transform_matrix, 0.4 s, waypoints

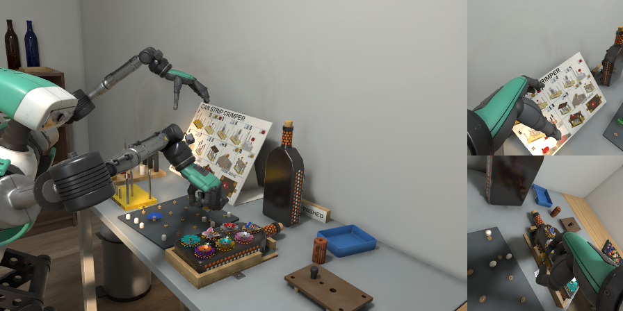R 614 -184 86, 1 0 -100, 83 -56 1, 12, tips 17 27 107, 17 65 108, 6 43 71, -10 41 63, -21 40 57. L 666 265 296, 20 -31 -93, -98 -4 -19, 96, tips 15 12 123, 21 -106 124, 4 -106 125, -13 -107 122, -28 -104 102. Base. Camera 354 -1146 555, 31 90 -30, 95 -31 4
right matrix: 0.565 0.825 0.011 0.614 0.825 -0.565 0.000 -0.184 0.006 0.009 -1.000 0.086; gripper: 0.012; thumb: 0.017 0.027 0.107; index: 0.017 0.065 0.108; middle: 0.006 0.043 0.071; ring: -0.010 0.041 0.063; little: -0.021 0.040 0.057
left matrix: -0.019 -0.980 0.197 0.666 -0.950 -0.044 -0.311 0.265 0.313 -0.193 -0.930 0.296; gripper: 0.096; thumb: 0.015 0.012 0.123; index: 0.021 -0.106 0.124; middle: 0.004 -0.106 0.125; ring: -0.013 -0.107 0.122; little: -0.028 -0.104 0.102
base: 0.000 0.000 0.000

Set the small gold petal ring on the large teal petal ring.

right matrix: 0.553 0.833 0.002 0.563 0.833 -0.553 0.002 -0.262 0.003 0.000 -1.000 0.088; gripper: 0.011; thumb: 0.017 0.027 0.106; index: 0.018 0.063 0.107; ring: -0.010 0.041 0.062
left matrix: -0.019 -0.980 0.198 0.666 -0.950 -0.044 -0.310 0.265 0.312 -0.193 -0.930 0.296
